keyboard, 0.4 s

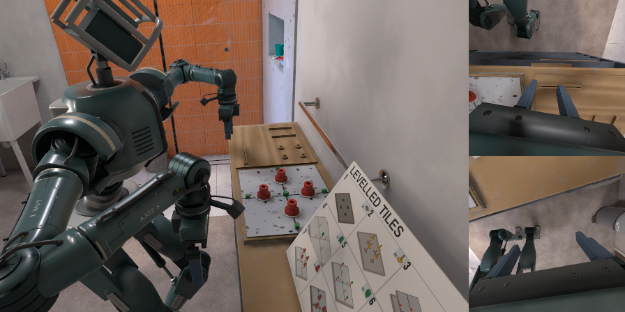R -98 506 520, -1 100 0, 1 0 -100, 110. L -45 500 1144, 0 100 0, 15 0 99, 40. Base. Camera 635, -2 46 89, 100 5 0

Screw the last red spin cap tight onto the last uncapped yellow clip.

esc
